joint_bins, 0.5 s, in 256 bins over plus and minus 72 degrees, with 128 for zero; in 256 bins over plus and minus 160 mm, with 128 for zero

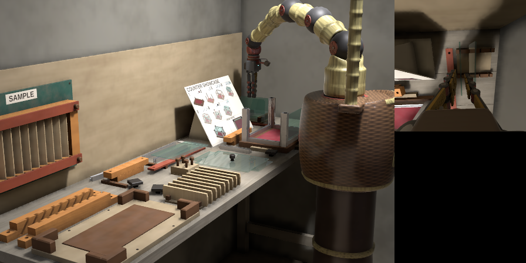R joints 45 66 5 49 0 60 -39, 612 -573 1008, 0 0 -100, -10 -99 0, 21. Torso joints 397. Base. Camera -363 2242 1556, 41 -88 -25, -91 -42 -1

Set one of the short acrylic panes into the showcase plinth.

128 133 129 126 128 124 128 41 128 128 128 128
